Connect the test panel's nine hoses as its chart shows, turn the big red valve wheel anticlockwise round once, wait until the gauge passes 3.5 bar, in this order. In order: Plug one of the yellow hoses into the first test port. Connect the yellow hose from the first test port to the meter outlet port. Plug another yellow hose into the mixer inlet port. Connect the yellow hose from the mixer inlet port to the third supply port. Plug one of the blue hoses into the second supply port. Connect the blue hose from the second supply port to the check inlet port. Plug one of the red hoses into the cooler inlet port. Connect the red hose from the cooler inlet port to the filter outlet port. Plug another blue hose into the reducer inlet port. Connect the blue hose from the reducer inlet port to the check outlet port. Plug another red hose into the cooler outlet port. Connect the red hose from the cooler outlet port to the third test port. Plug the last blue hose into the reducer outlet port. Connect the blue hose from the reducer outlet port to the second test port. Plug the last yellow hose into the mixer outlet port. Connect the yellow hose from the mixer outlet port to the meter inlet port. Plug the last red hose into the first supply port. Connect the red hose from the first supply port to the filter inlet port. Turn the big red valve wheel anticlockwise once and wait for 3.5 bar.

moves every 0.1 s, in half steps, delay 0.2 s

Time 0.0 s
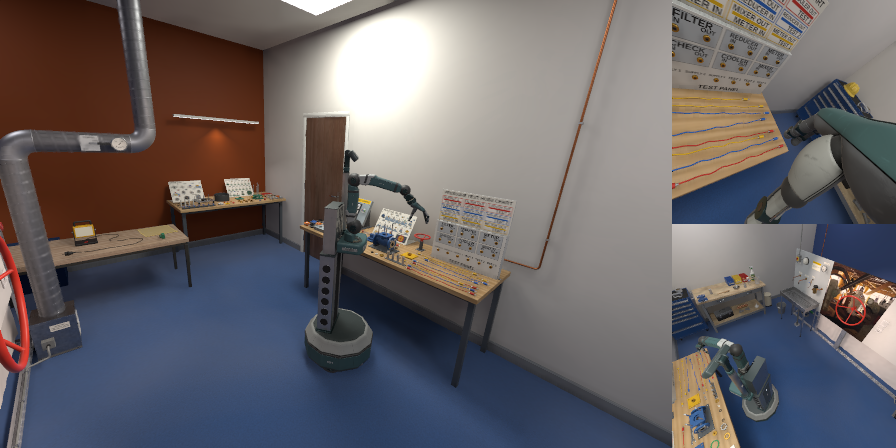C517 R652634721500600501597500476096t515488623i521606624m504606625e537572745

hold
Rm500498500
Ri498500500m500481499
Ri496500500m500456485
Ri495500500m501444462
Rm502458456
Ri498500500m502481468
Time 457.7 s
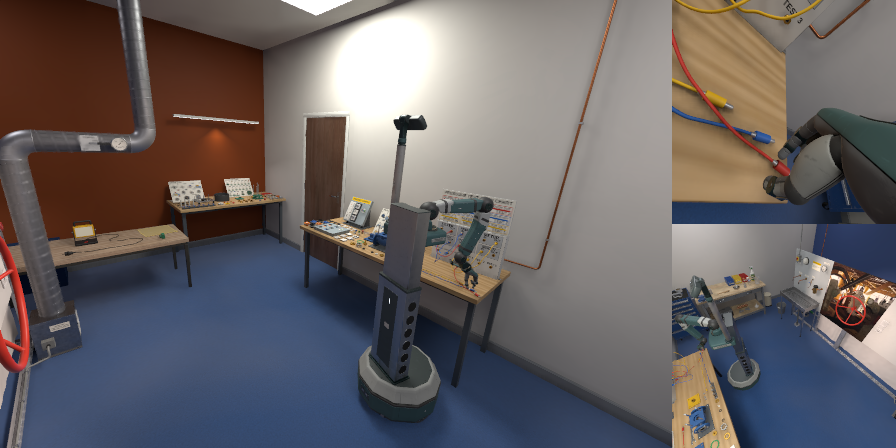C517 R735727662502599486597502524015t515526624i515569625m506544574e729588660

R510500501493490499500t500500501i500499500
R514500500490486496500t500503499i500496499m500500499
R518504501490484496500t500501500i500499500m500500501
R524516501491488497500t500506499i500495499m500500499
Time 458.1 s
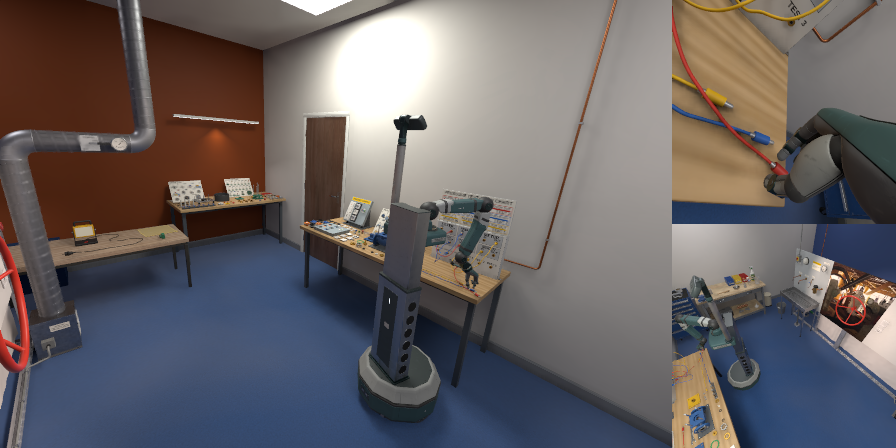C517 R737727662503598483596502529013t515528624i515567625m506544574e729588661

R525526500496494499500t501511497i502489497m500500497
R521528498499498499500t500498501i500502501m499500500
R514526500t500503500i500498500m499500500
R506520500t499494502i498507502m500500502
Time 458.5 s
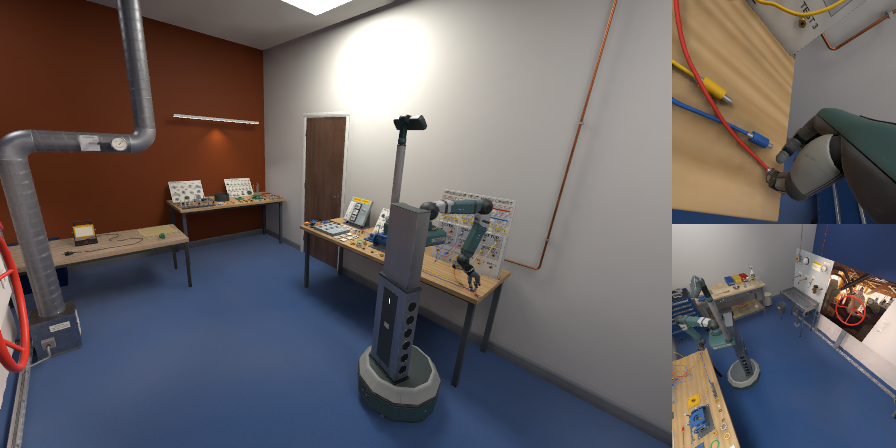C517 R743732662507597478594502535001t516536622i517559624m506544572e729593661

R500514500
R500508500500500500500i499504501
R499504499
R497504500t500499500
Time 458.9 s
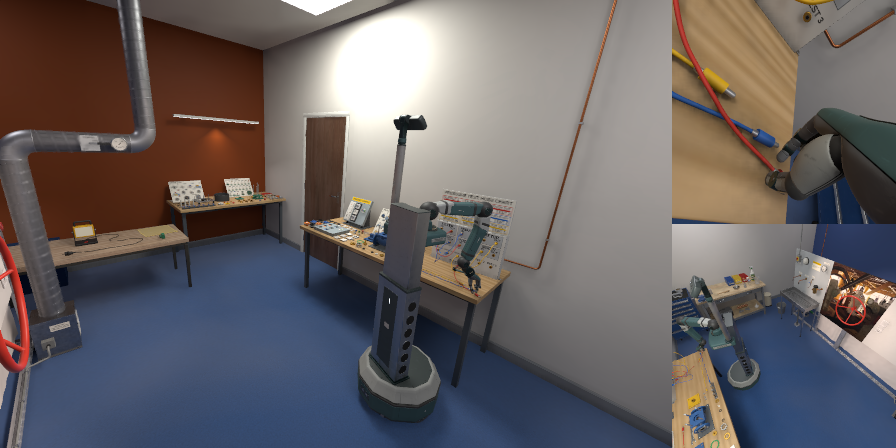C517 R743735662507597478594502535008t515531624i515565626m506544574e730596661

R497506500
R500506500
R500504500
R500502500
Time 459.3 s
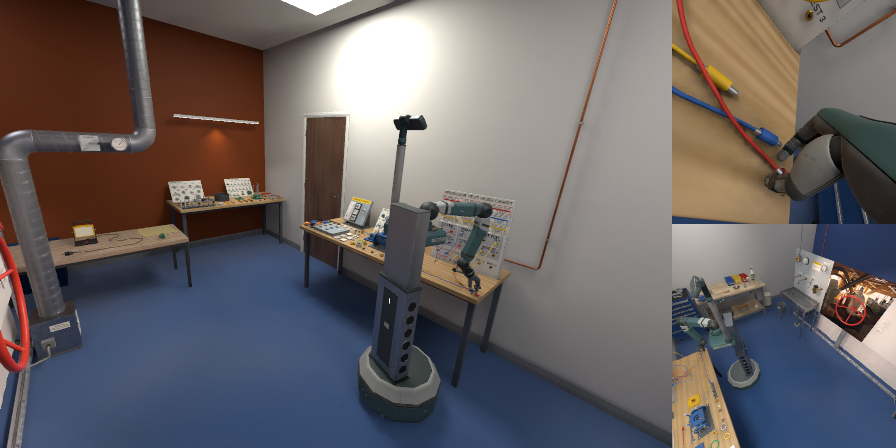C517 R743736662507597478594502535010t515530624i515566626m506544574e730597661

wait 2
Rt500505500i501494500
Ri501495500
Ri501494500
Rt500504500i501493499
Rt500504500
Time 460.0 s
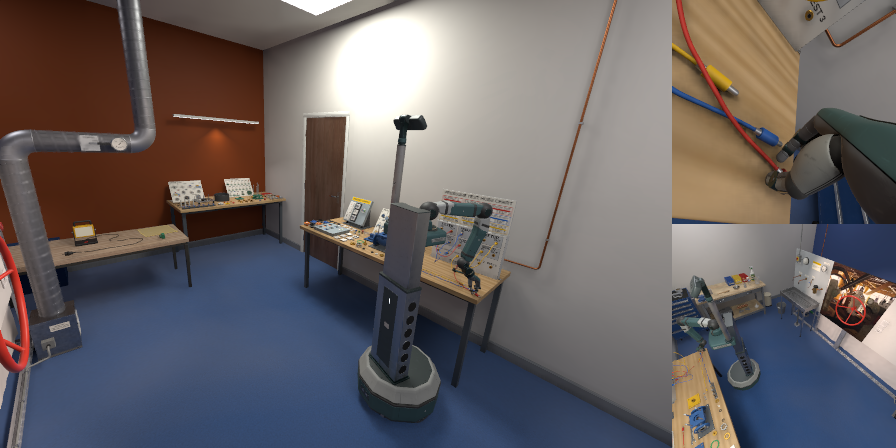C517 R743736662507597478594501535006t515533624i515564626m506544574e730597661

Rt500504500i501494500
Rt500504500i501495500
Rt500504500i501495500
Rt500504500i501493499
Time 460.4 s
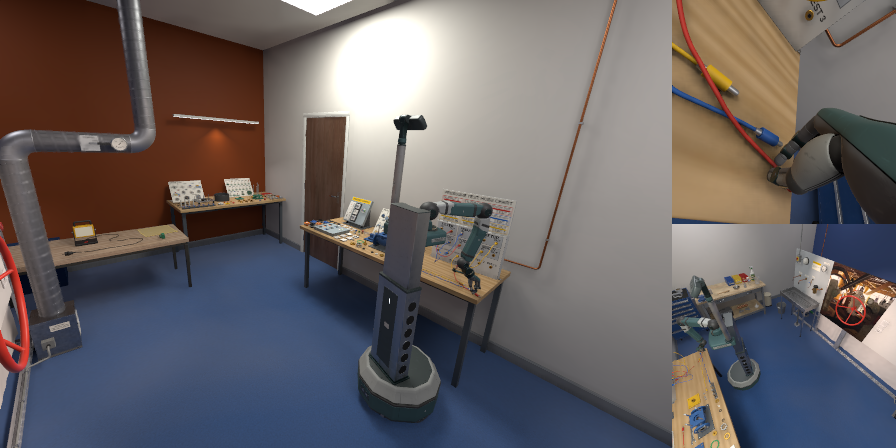C517 R743736662507597478594501535000t515537624i516558626m506544574e730597661

Rt500505498i501492497
Rt501514495i502484494m500500497
Rt502520492i504479491
Rt502523491i504479491m500500497
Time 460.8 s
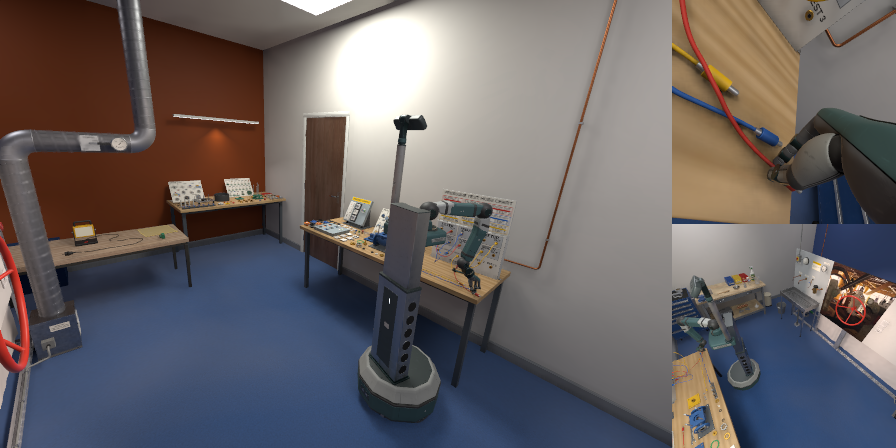C517 R743736662507597478594502535000t515538625i516554626m506544574e730597661

Rt502524491i504478490m500500497
Rt502521492i504479491m500500497
Rt502519493i504481492m500500497
Rt502521492i504478491m500500497
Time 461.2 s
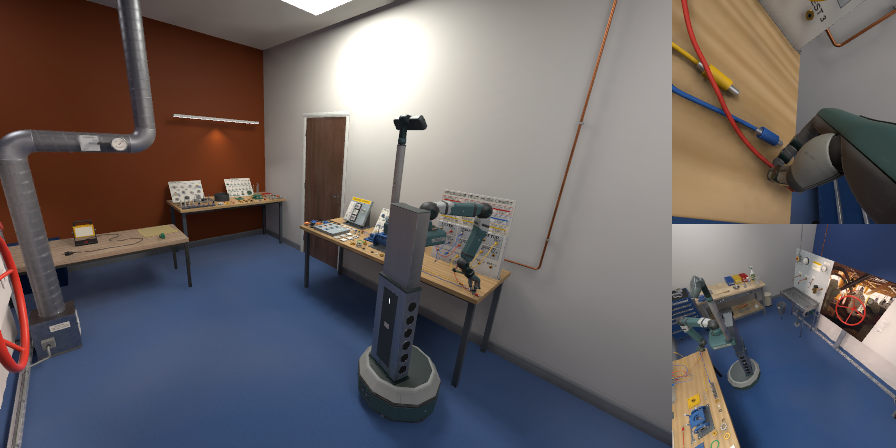C517 R743736662507597478594502535000t515538625i516553626m506544570e730597661

Rt502523491i504476490m500500497
Rm500500497
R500500500t502520493i504480492m500500497
R500496500t501519494i502482493
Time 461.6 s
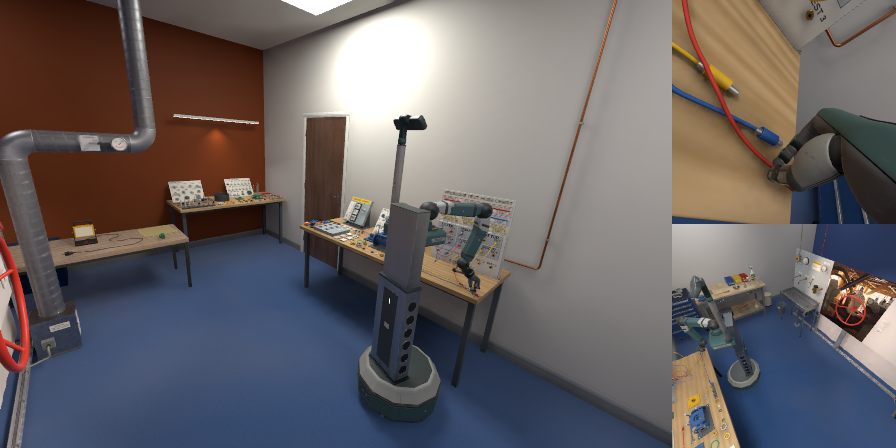C517 R743737662507597478594502535000t515538625i516553626m506544566e730597661

R500494500t501517494i502484494m500501498
R500486500t500511497i501489497
R500476500t498510497i498490497m500501501
R500468500m500500502
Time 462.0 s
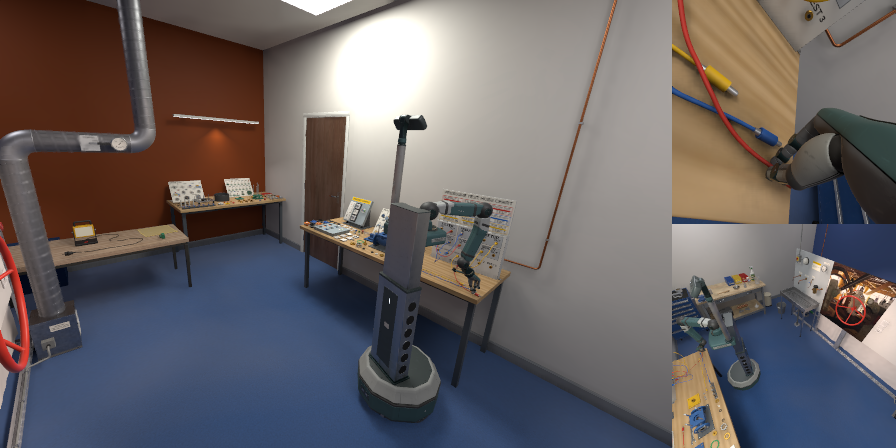C517 R743736662507597478594502535000t518538625i520553626m506544563e730596661

R500462500
R500470500m500499502
R500486500
hold
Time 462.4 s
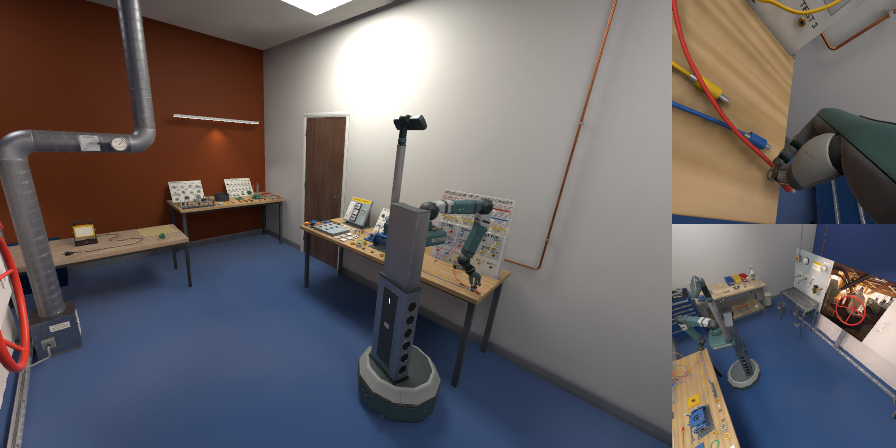C517 R743728662507597478594502535000t515538625i516554626m506545565e729588661

hold
R496490507500498500500
R490476516500494500500
R486460526500492500500
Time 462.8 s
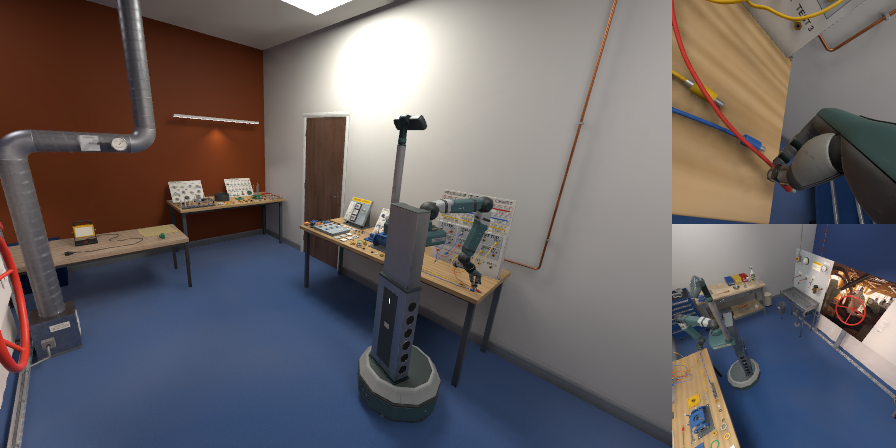C517 R743727662507597478594502535000t515538625i516554626m506544566e729588661

R484446534500490500500
R478432546500486500500
R473420554499482501500
R476414560499480501500m500500501
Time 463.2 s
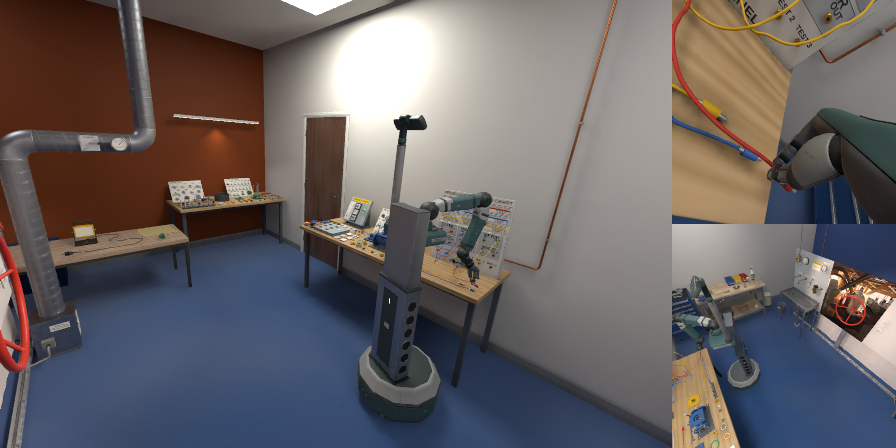C517 R740719667508597478591502541000t515538625i516554626m506544566e727580665

R480414564500480500500
R483414567500480500500m500500502
R487414568499478501500
R490414571499478501500m500500502
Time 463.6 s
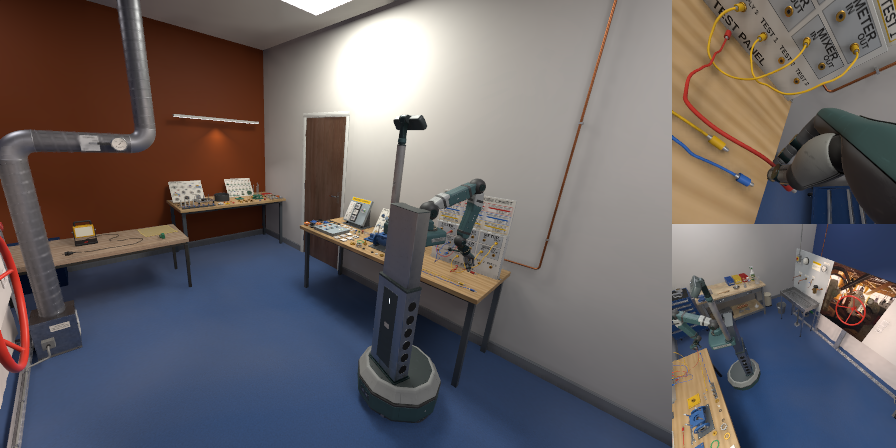C517 R735701680511597479584502554000t515538625i516554626m506544567e717561675

R494414572501480501500
R497414572501482501500
R497414572500482503500
R498414574499482501500
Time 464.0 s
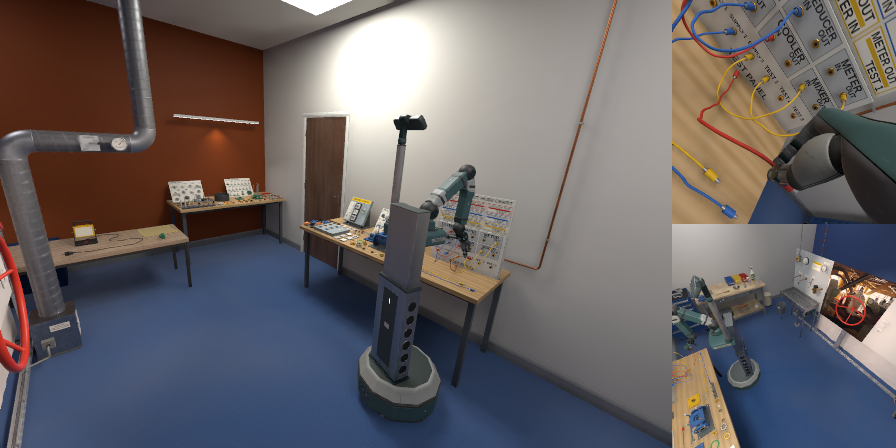C517 R733682694514597480575502566000t515538625i516554626m506544569e700541680

R500414575500482500500
R503416575500482500500
R504416576500484500500
R507416576501486501500
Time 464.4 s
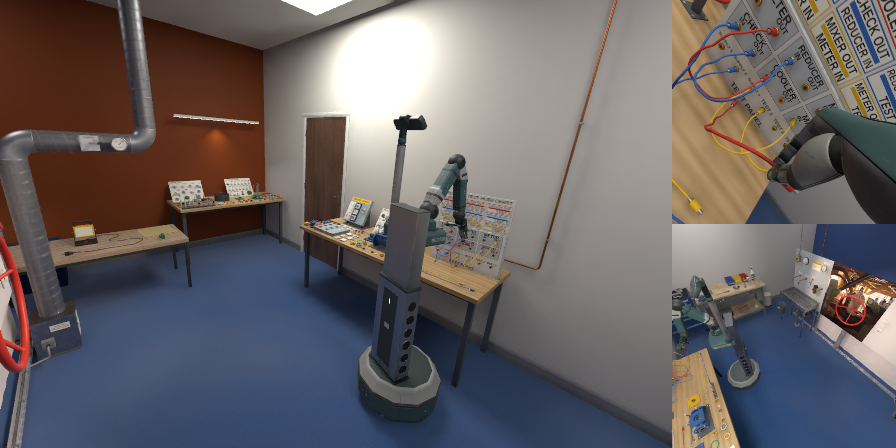C517 R733663710516597482565503576000t515538625i516554626m506544569e682528678

R510416576500486500500
R513418573500488500500t501510497i502488496
R514416572500490500500t501512496i502487496m500500498
R512410565500490500500m500500497
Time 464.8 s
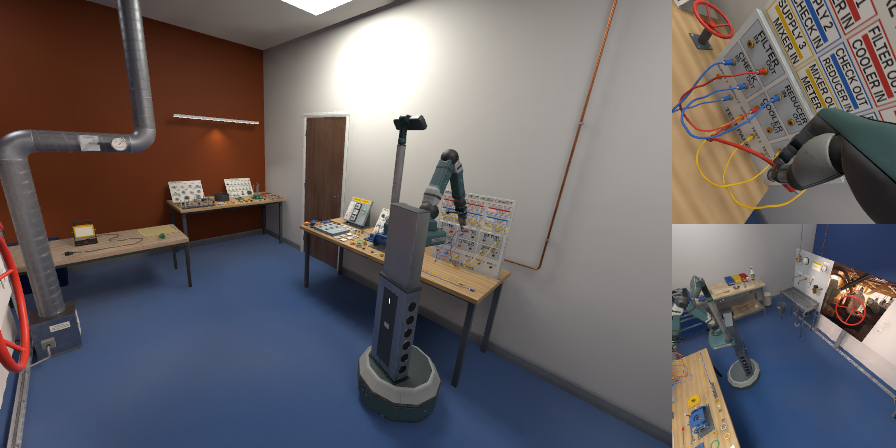C517 R735644726518597484555503583000t515538625i516554626m506544569e670522675

R509404556500492500500
R506398542500494500500m500500497
R503396531500496500500
R496394516500498500500m500501498
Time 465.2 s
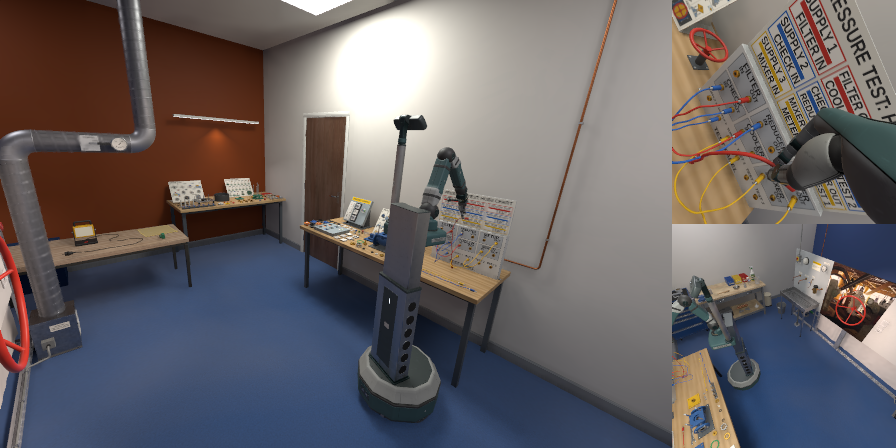C517 R738625739519597485549504587000t515538625i516554626m506544566e664520673

R484394502499498501500m500501498
R463404484499496501500t501514495i503485494
R442418471500494500500t501516495i503483494
R420440465500492500500t501518494i503481493
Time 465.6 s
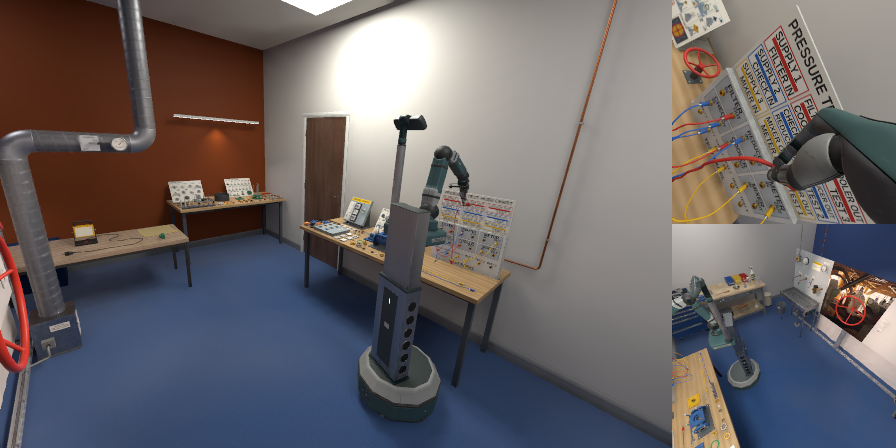C517 R736599743520597485546504588000t515538625i516554626m506545563e653517664

R406460468499490501500t501519492i503478491
R399474492499482501500t501522491i503477490
R397480520499476501500t500523491i501476490
R400486546499472501500
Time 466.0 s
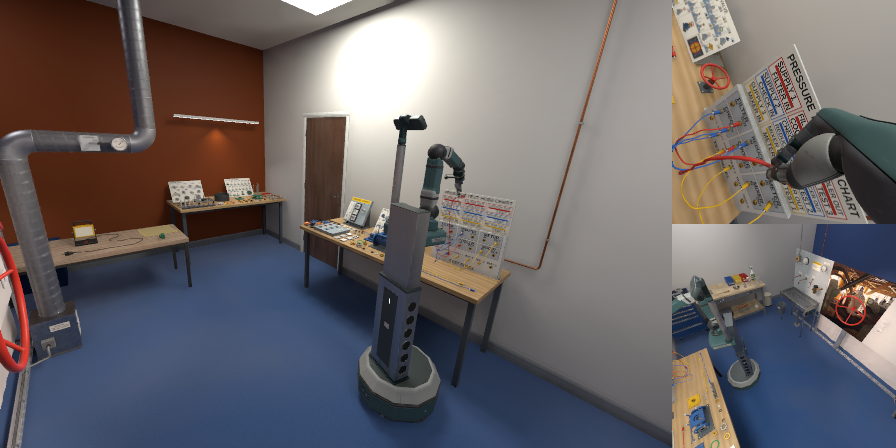C517 R721587736521597486541504591000t517538625i519554626m506545563e642516653

R405490564499470501500
R408494572499470501500
R407496574499470501500
R402496572499470501500
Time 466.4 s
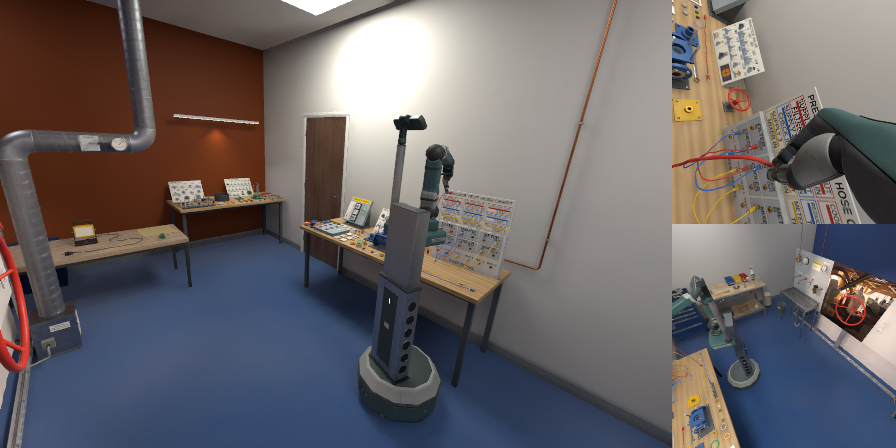C517 R698583745524597490519505598000t516538625i517553626m506545563e639517647

R398496568501470501500
R395496560501470501500
R391496553500470500500
R388496547500470500500
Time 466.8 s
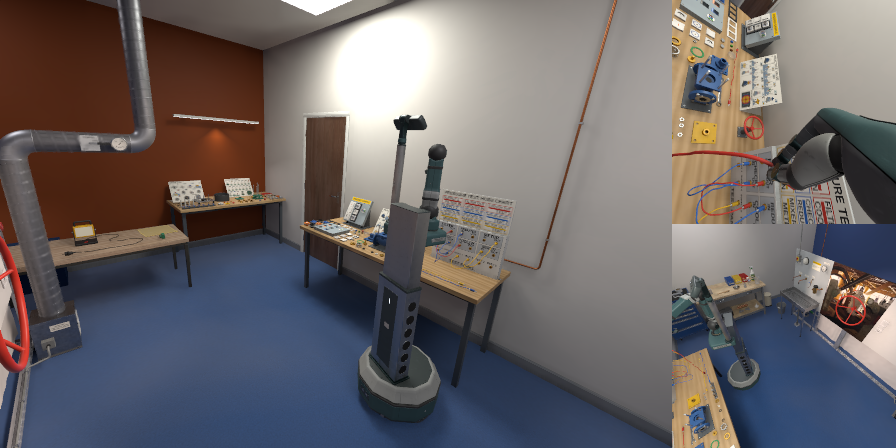C517 R679582760525597495497506600000t516538625i517553626m506545563e643516651

R386496543500472503500
R389496540500474503500
R395498534501474501500
R409498528501478501500
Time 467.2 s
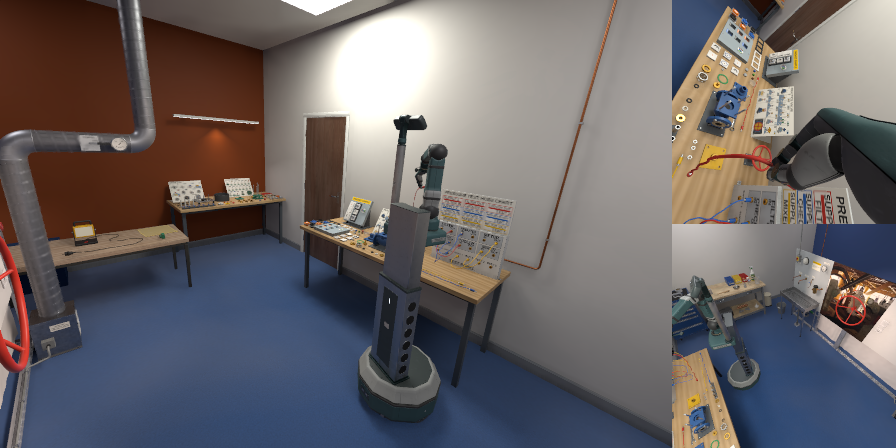C517 R659580768526597500478506597000t516538625i517553626m506545563e644516654

R425498523500484500500
R442500517500488500500
R461502512500492500500
R477500506t501520492i503479491
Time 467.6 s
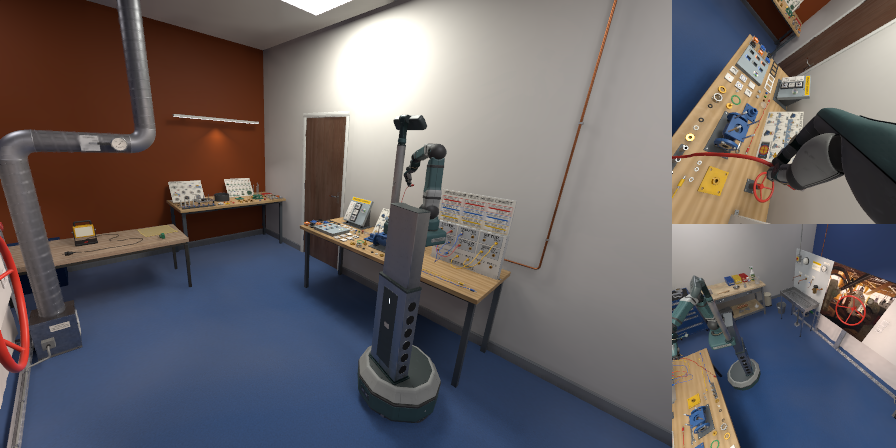C517 R641579774526597504463506593000t516538625i517553626m506545563e645516659

Rt500514495i501485495
R496500499501500501500t500512496i501487496
hold
hold
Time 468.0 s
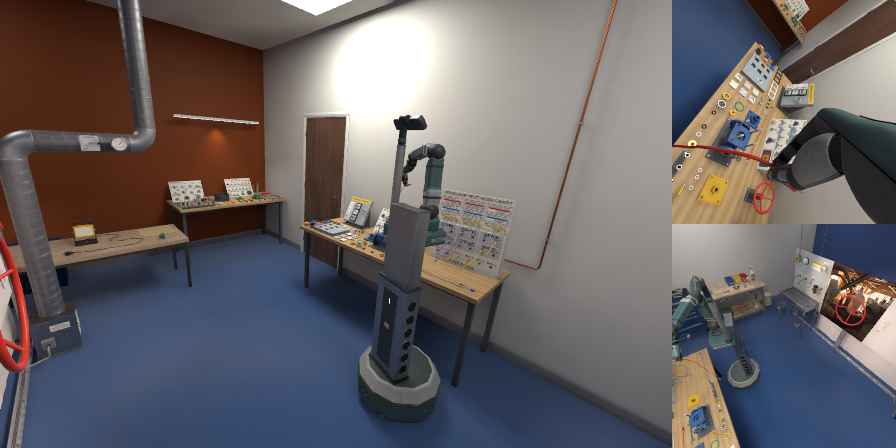C517 R636579776525597504459507591000t515539625i516554626m506545563e644516661

Ri502487496
hold
hold
B500500498
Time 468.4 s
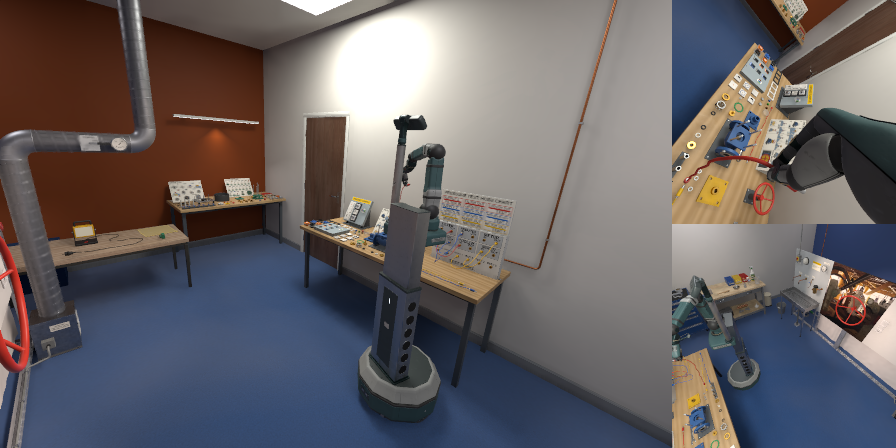C517 R636580776525597505459506591000t515538625i516553626m506545563e644516661

B499500489
B498500475
R501500499 B497500460
B496500448
